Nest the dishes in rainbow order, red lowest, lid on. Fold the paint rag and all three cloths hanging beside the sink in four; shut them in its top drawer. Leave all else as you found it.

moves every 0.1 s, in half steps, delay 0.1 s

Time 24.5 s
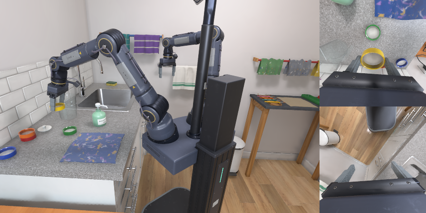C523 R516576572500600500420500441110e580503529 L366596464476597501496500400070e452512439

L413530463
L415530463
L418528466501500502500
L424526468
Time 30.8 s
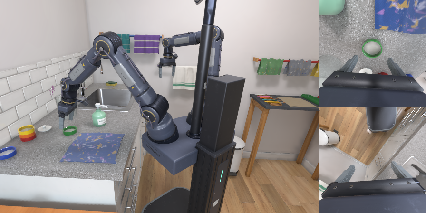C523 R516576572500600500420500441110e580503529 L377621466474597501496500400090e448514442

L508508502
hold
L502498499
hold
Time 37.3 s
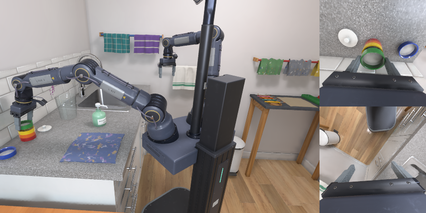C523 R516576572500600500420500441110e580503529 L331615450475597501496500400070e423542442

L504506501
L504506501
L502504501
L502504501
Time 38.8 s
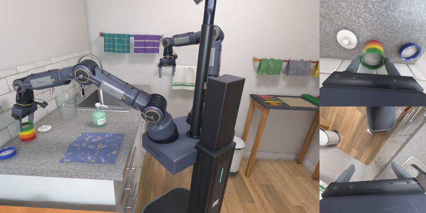C523 R516576572500600500420500441110e580503529 L332618451475597501496500400074e422542442

hold
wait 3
L502490501500500500496
L502480499
L502466499
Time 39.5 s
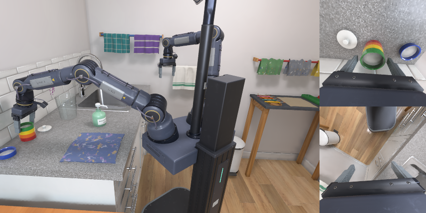C523 R516576572500600500420500441110e580503529 L332618451475597501496500400088e422542442

L503458497500500500510
L501456488500500500506
L501458473
L502474451
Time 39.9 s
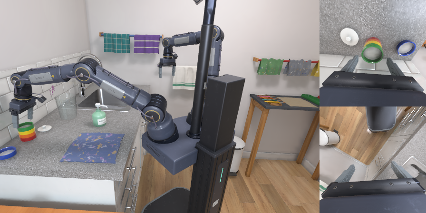C523 R516576572500600500420500441110e580503529 L331610450475597501496500400092e423541442

L500490434
L501498423
L502498421
L499498423
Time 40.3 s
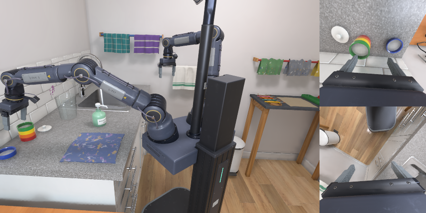C523 R516576572500600500420500441110e580503529 L331607437475597501496500400090e424541436

L499500425
L502510436
L503524445
L502540463
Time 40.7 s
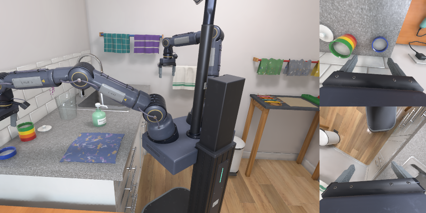C523 R516576572500600500420500441110e580503529 L331608421475597501496500400090e423544429

L502550478499500502503
L501550490
L502544494
L503532497
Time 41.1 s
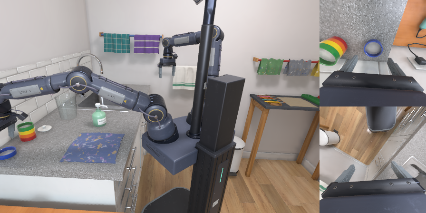C523 R516576572500600500420500441110e580503529 L330618416475597501496500400090e422547427

L505520497
L504508499
hold
hold
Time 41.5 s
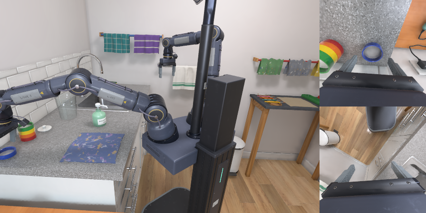C523 R516576572500600500420500441110e580503529 L331624415475597501496500400093e421549426

hold
L502506501500500500497
L502514501
L502526501
L504532501502500501500
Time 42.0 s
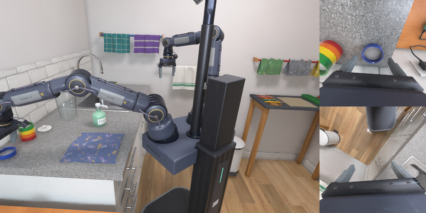C523 R516576572500600500420500441110e580503529 L330626416475597501496500400092e421550426

L504530501502500501496
L504518501
L504508501
hold
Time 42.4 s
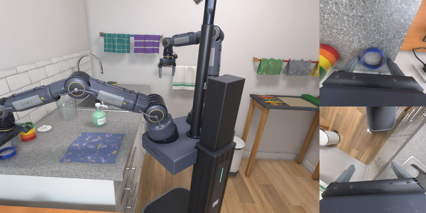C523 R516576572500600500420500441110e580503529 L331632416475597502496501400086e420552426

hold
L502496501500500500496
hold
L502498501500500500496
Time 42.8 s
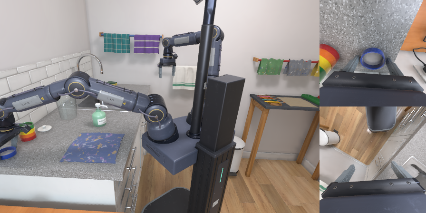C523 R516576572500600500420500441110e580503529 L331632416475597502496501400082e420552426

hold
L502498499499500502496
hold
L504496499500500500496
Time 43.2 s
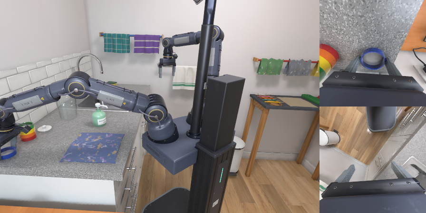C523 R516576572500600500420500441110e580503529 L330632416474597502496501400074e420552426

hold
L502496501500500500496
hold
L502498499500500500496
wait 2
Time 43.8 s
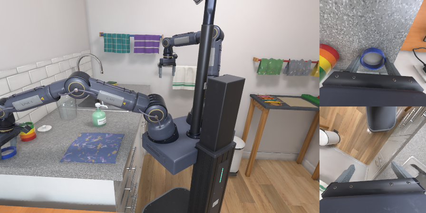C523 R516576572500600500420500441110e580503529 L330632416475597502496500400070e420552426

hold
L502488501
L504478501
L504462501
L504452501
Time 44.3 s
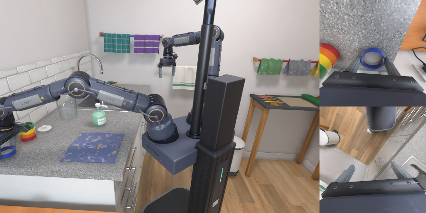C523 R516576572500600500420500441110e580503529 L330630416475597502496501400070e420551426

L501438502
L503426503
L503420503
L504422507
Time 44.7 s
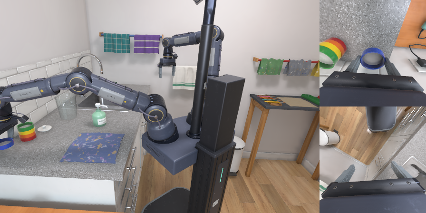C523 R516576572500600500420500441110e580503529 L330618416475597502496501400070e422547427

L503434520
L503450532
L505468549
L505482564
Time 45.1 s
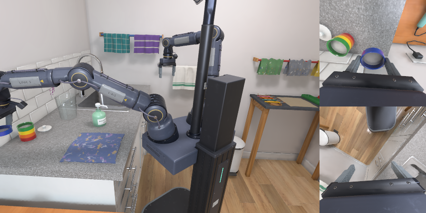C523 R516576572500600500420500441110e580503529 L331606419475597502496501400070e423543429

L506492574
L505496576
L506498573
L506500573
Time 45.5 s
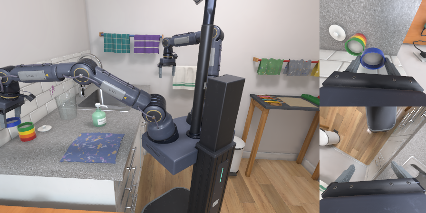C523 R516576572500600500420500441110e580503529 L331603435475597501496500400070e424540436

L504502557
L505506541
L504510524
L504512516
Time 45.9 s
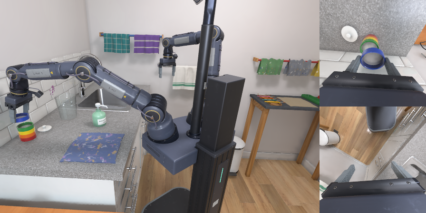C523 R516576572500600500420500441110e580503529 L331603447475597501496500400070e424539442

L504516507
L503518503
L504518501
L504514501
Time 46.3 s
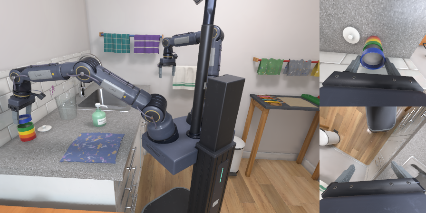C523 R516576572500600500420500441110e580503529 L331608450475597502496500400070e424540443

L502506501
L502500499
hold
hold
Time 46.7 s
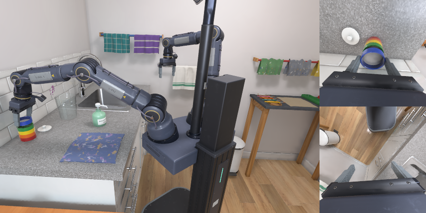C523 R516576572500600500420500441110e580503529 L331610450475597502496501400070e423541443

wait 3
L504496499
hold
hold
L504498501
hold
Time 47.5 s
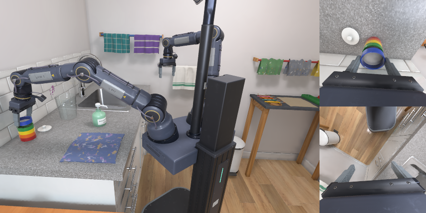C523 R516576572500600500420500441110e580503529 L332610450475597502496501400070e424540442

L504500501
L502504499
L502508499
L502508499
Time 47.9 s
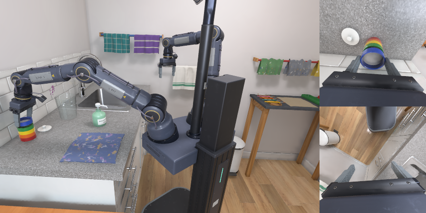C523 R516576572500600500420500441110e580503529 L332611451475597502496501400070e424540443

L502506501
L502504501
L504502499
L504502499
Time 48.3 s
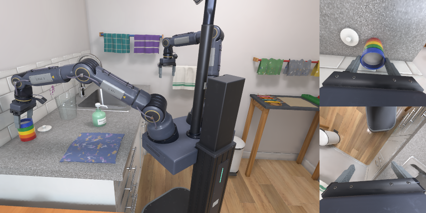C523 R516576572500600500420500441110e580503529 L331613451475597502496501400070e423541443

hold
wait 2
L502500499500500500518
hold
hold
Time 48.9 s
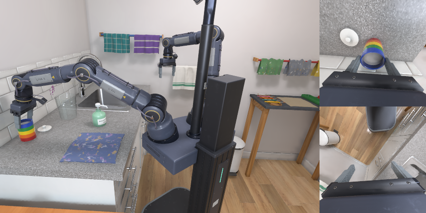C523 R516576572500600500420500441110e580503529 L332613451474597502496500400070e423541443

hold
hold
hold
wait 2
L502488501499500502496
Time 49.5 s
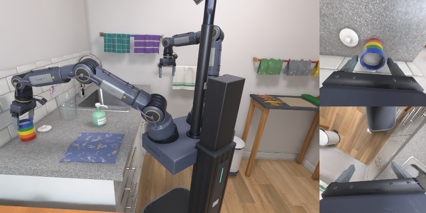C523 R516576572500600500420500441110e580503529 L332614450475597502496500400088e423541443

L504476501
L504462499
L504452501
L507452512500498500500
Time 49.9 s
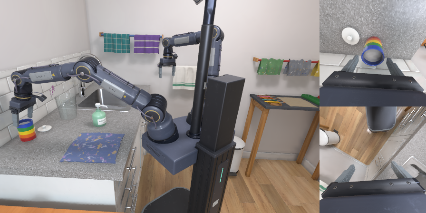C523 R516576572500600500420500441110e580503529 L332608450474597501496500400084e424540443

L513458529500494500496
L518472547500490500500
L522488560500486500496
L525496567500484500500
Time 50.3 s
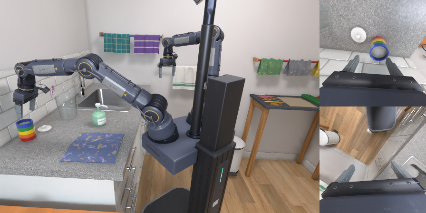C523 R516576572500600500420500441110e580503529 L333601456474597500500500400080e426536446

L525498567500484500496
L522506554500488500500
L518518538500492500496
L512530524
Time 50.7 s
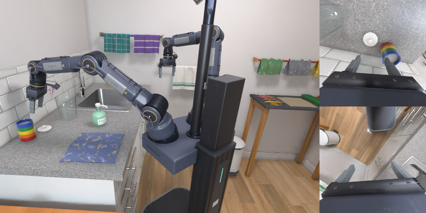C523 R516576572500600500420500441110e580503529 L338602470474597497511500401072e428534453

L505540512500498500496
L505548505
L503552503502500501496
L504548501
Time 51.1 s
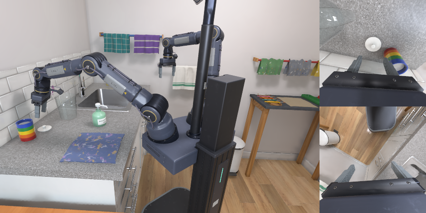C523 R516576572500600500420500441110e580503529 L339612474474597497513500401060e428536455

L504546501500500500496
L502534501
L502524501500500500496
hold
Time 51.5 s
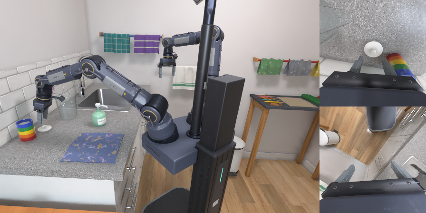C523 R516576572500600500420500441110e580503529 L339621474475597497513500401052e426539456

L502500499500500500496
hold
L502498499500500500497
L502498499500500500495
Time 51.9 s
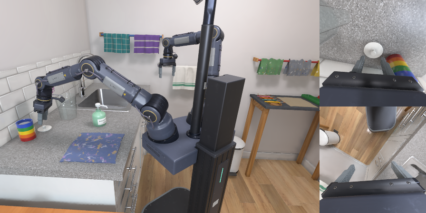C523 R516576572500600500420500441110e580503529 L339622474475597497513500401048e425540456

L504502499
L504508499499500502497
L502518499
L502524499
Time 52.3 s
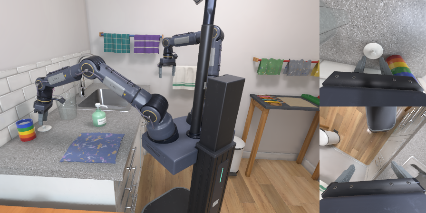C523 R516576572500600500420500441110e580503529 L339623474475597497513500401040e425540456

L502528499
L502526499500500500496
L502520499
L502512499
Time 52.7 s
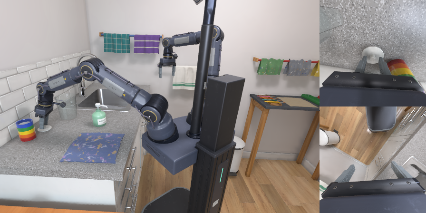C523 R516576572500600500420500441110e580503529 L339630474475597497513500401036e424542457

hold
hold
L504498501500500500496
hold
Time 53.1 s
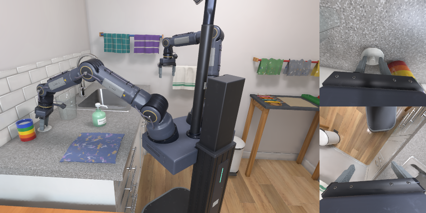C523 R516576572500600500420500441110e580503529 L339631473474597497513500401032e424543457

L502498499500500500496
L502496499
L502496499502500501496
hold
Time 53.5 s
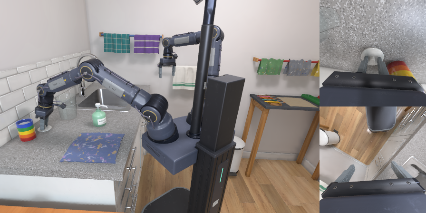C523 R516576572500600500420500441110e580503529 L339631473475597497513500401024e424543457

L502498499500500500496
hold
L502498501500500500496
hold
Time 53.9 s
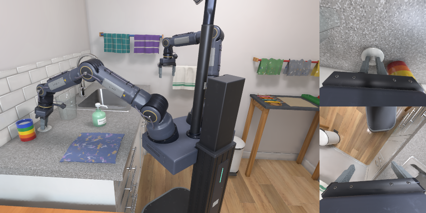C523 R516576572500600500420500441110e580503529 L339631473475597497513501401017e423543457

L502498499500500500496
hold
L502498499499500502496
hold
L504498499500500500500
hold
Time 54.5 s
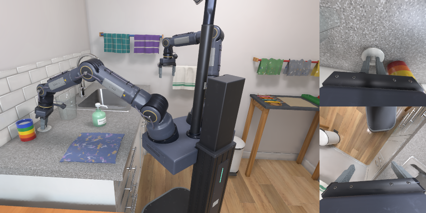C523 R516576572500600500420500441110e580503529 L339631473474597497513501401017e424543457

hold
L502488501
L502478499
L502460499
L502448499
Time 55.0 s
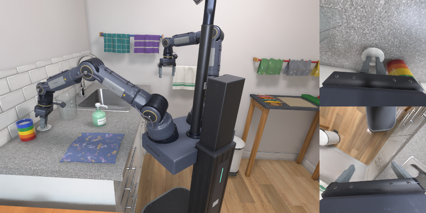C523 R516576572500600500420500441110e580503529 L339629473475597497513500401017e424542456

L502434499
L502424499
L501418496
L501422496
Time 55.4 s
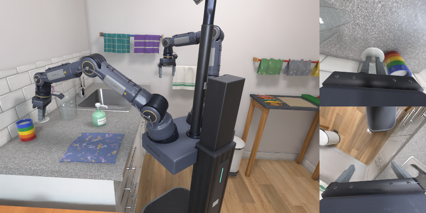C523 R516576572500600500420500441110e580503529 L339615473474597497513501401017e427537455

L502428492
L500434485
L494452469
L486468454
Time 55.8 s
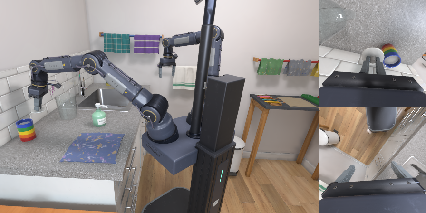C523 R516576572500600500420500441110e580503529 L339602471474597497513500401017e429534454

L482484439
L482496431
L482502432
L486504446
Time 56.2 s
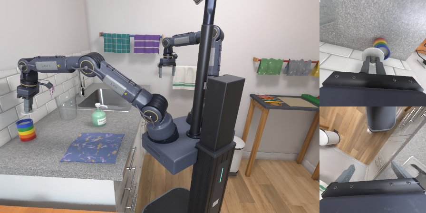C523 R516576572500600500420500441110e580503529 L334598457475597497513501401017e427535449

L491508464
L496512478
L499516489
L502518494
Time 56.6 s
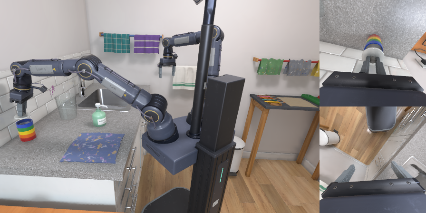C523 R516576572500600500420500441110e580503529 L332600451475597497513501401017e425538445

L503518497
L502514499
L502508499
hold
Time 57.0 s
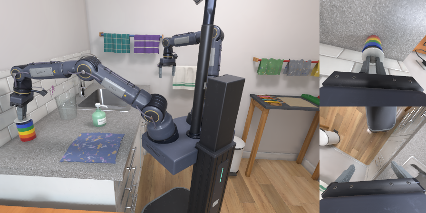C523 R516576572500600500420500441110e580503529 L332605450475597497513500401017e425539445

L504498501
hold
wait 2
L504500501
L504506501
